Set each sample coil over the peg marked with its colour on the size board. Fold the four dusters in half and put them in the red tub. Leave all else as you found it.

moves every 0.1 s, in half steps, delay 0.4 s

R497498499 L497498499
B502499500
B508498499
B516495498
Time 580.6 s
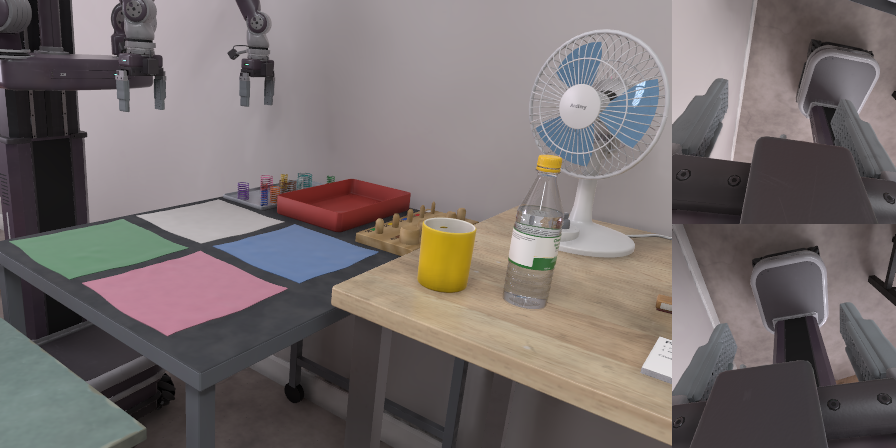C517 R382545612500600500443500418094e343429614 L442545690499600500444500417094e401431692

B524493498
B532490498
B539488497
B545486496
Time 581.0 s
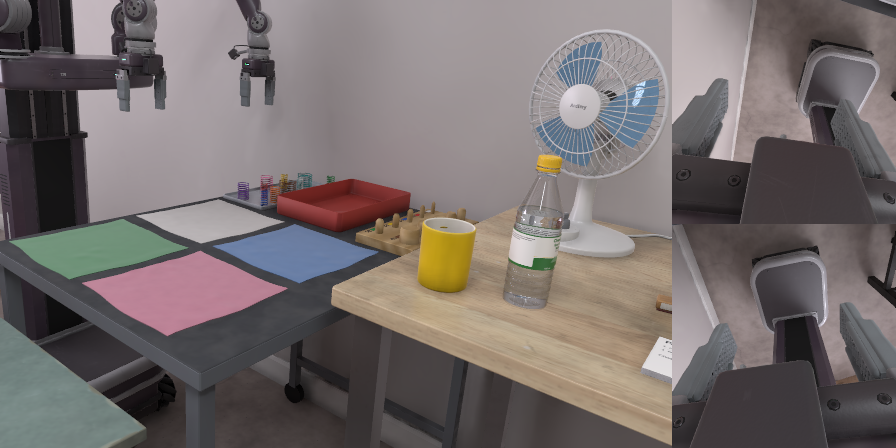C517 R383544611500600500443500418094e344429613 L443545688499600500444499417094e402431690

B551485495
B555483494
B559482494
B562481495
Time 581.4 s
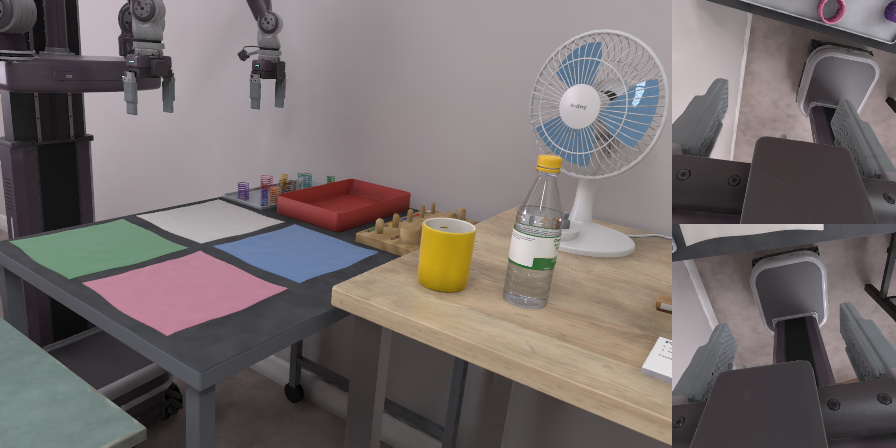C517 R393544598500600500442500418094e352429601 L453545675499600500443499418094e410431679

B564481495
B564480494
B564480493
B564480494
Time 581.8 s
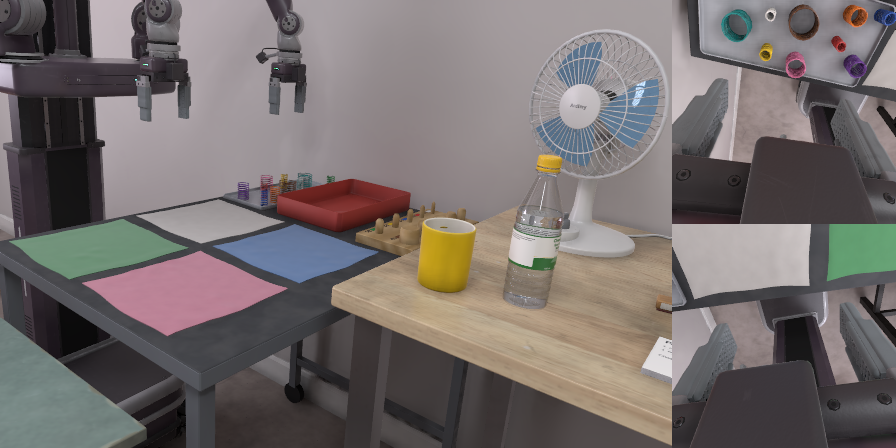C517 R408544576500600500441500419094e367429581 L470545652499600500442499419094e427431657

B562481495
B558482495
B554484495
B549485495
